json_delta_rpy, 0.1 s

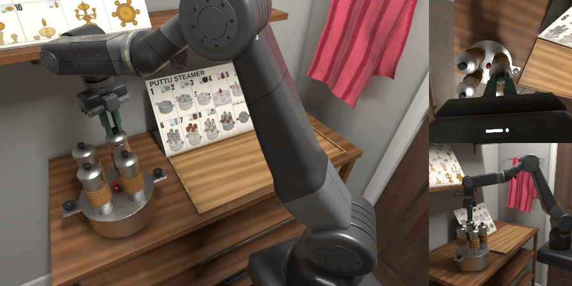R 514 378 284, 0 -1 -100, 45 -89 0, 16. Base. Camera -124 322 703, 73 -27 -63, -35 -94 -1

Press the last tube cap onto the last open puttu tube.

{"arm": {"grip": 0.06}}
